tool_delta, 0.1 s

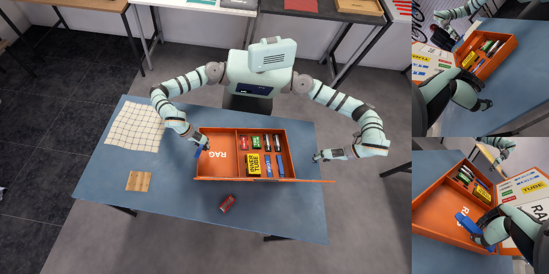R -7 777 391, 0 100 1, 94 0 -34, 15, tips 13 26 104, 17 53 105, 4 53 105. L 521 789 333, 1 100 1, 100 -1 -5, 29, tips 12 -19 105, 18 -60 105, 3 -60 105. Base. Camera 879, 2 87 49, 100 -2 0

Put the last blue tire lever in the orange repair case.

R501502499500500500485t502517494i500488496m500493498 L500502500500500500499t500500500i500500500m500500500 B479556501
